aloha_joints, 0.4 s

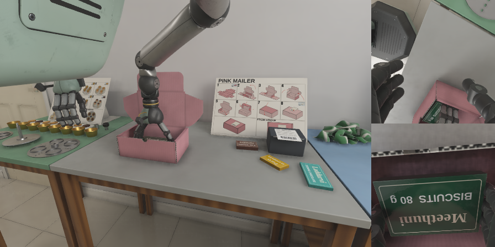R joints 87 1 -117 72 -63 4 78, 540 10 821, 1 0 -100, 9 100 0, 126, tips 0 -78 144, 23 72 146, 0 72 146, -23 72 146. L joints 107 55 -119 124 -67 3 -7, 429 243 950, -1 -10 -99, 96 28 -4, 85, tips 0 52 145, 23 -50 147, 0 -51 147, -23 -51 147. Torso joints 779. Base. Camera -110 -255 1121, 93 19 -31, 20 -98 -2
[1.870, 0.962, -2.070, 2.160, -1.175, 0.049, -0.123, 0.67, 0.000, 0.052, 0.145, 0.023, -0.050, 0.147, 0.000, -0.051, 0.147, -0.023, -0.051, 0.147, 1.510, 0.021, -2.043, 1.263, -1.100, 0.071, 1.365, 1.00, 0.000, -0.078, 0.144, 0.023, 0.072, 0.146, 0.000, 0.072, 0.146, -0.023, 0.072, 0.146, 0.779, 0.000, 0.000, 0.000]

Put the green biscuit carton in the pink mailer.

[1.871, 0.962, -2.070, 2.161, -1.176, 0.049, -0.122, 0.67, 0.000, 0.051, 0.145, 0.023, -0.050, 0.147, 0.000, -0.050, 0.147, -0.023, -0.050, 0.147, 1.469, 0.007, -2.060, 1.218, -1.072, 0.053, 1.343, 0.92, 0.000, -0.061, 0.150, 0.023, 0.061, 0.149, 0.000, 0.061, 0.149, -0.023, 0.061, 0.150, 0.779, 0.000, 0.000, 0.000]
